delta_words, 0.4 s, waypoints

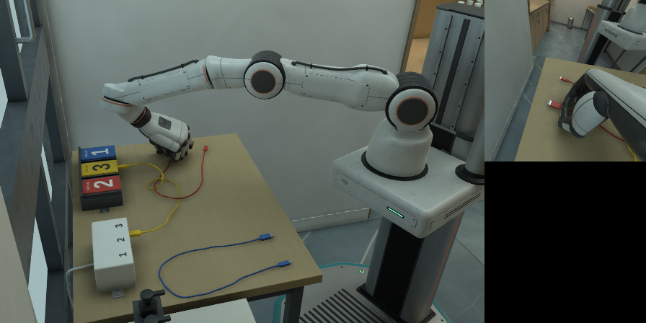R -188 776 1305, -2 93 36, 100 3 0, 0, tips 24 57 154, 27 74 157, 9 62 96, -14 58 86, -30 58 77. Base. Camera 773, 2 52 85, 100 -4 0

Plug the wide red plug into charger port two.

R left 10 up 43 near 12 tipnear 2 ccw 10t503519489i504481488m500501494r500501495l500502496 B500500500
